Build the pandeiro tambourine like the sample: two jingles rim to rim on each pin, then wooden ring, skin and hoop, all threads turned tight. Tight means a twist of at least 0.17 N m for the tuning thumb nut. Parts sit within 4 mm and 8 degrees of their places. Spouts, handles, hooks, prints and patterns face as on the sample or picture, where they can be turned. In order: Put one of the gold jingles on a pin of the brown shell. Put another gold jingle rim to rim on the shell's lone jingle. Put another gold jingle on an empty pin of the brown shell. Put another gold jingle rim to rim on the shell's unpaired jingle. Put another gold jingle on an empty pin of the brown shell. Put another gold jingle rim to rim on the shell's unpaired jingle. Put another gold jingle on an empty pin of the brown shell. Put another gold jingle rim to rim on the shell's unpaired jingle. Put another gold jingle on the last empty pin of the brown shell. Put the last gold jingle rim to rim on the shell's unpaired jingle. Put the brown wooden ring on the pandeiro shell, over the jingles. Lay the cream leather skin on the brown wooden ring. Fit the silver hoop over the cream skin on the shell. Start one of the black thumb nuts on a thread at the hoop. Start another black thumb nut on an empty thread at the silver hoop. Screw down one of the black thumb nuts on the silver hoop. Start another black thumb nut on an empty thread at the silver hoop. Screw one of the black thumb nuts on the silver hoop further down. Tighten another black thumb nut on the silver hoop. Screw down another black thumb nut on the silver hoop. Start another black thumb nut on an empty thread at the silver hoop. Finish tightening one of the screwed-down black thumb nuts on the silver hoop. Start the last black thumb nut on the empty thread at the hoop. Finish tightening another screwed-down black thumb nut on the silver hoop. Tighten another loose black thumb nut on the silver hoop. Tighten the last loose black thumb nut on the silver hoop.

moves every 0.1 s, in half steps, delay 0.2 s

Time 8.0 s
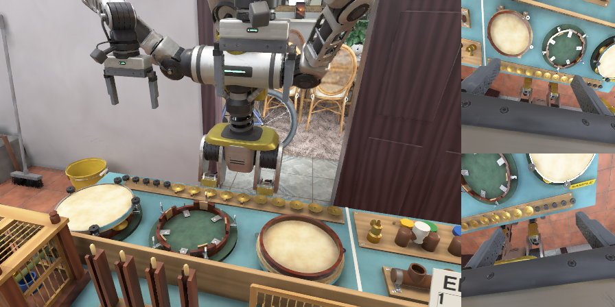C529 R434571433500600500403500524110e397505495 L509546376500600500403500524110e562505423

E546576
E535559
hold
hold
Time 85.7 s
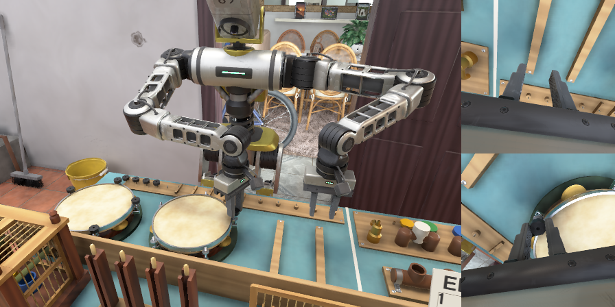C529 R502636400500600500434500424022e438578433 L558629390500600500403500523037e616557429

R500502500500548500500
R500502500500592500500
R500502500500616500500
R500502500500620500500e506524507
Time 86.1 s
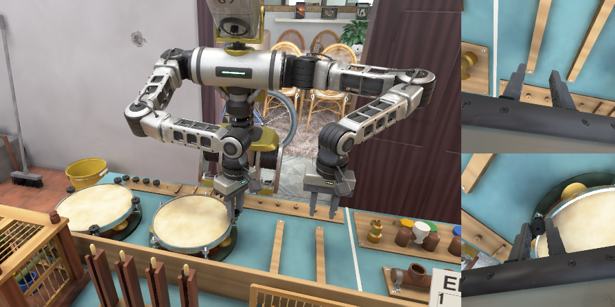C529 R502637400500600500425500434023e438580433 L558629390500600500403500523037e616557429

R500502500500620500500
R500502500500620500500
R500502500500620502500
R500502500500620500500
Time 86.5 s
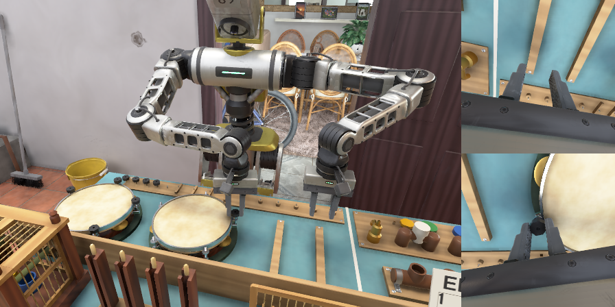C529 R502637400500600500401501514022e439584435 L558629390500600500403500523037e616557429

R500502500500620500500e509526510
R500502500500620500500
R500502500500620500500
R500502500502620500500e513528511
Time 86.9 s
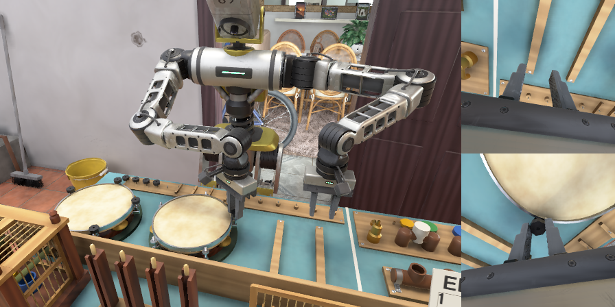C529 R502637400500600500447500585022e440588436 L558629390500600500403500523037e616557429

R500502500500620500500
R500502500500620500500e505512505
R500502500500620500500
R500502500500620500500e500500502
